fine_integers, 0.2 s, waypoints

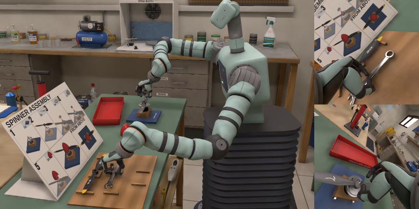R 495 -72 103, 0 0 -100, 83 -55 0, 12, tips 15 22 91, 15 57 91, 5 36 62. L 588 465 7, 1 0 -100, -98 19 -1, 4, tips 15 -26 91, 15 -47 92, 5 -38 53. Base. Camera 416 1499 683, 1 -93 -36, -100 -1 -1
49470,-7190,10283,-27686,-14843,-17,1161,1464,2231,9055,1482,5658,9142,533,3647,6236,58799,46543,718,-20001,24169,-103,420,1526,-2567,9093,1537,-4697,9235,535,-3798,5257,0,0,0

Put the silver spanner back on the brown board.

49328,-6900,10043,-29486,-10898,101,1095,1450,2214,9056,1478,5671,9148,533,3645,6243,58849,46593,556,-20182,24043,-44,142,1514,-3464,8694,1733,-3941,8811,533,-3704,5341,13,-4,2
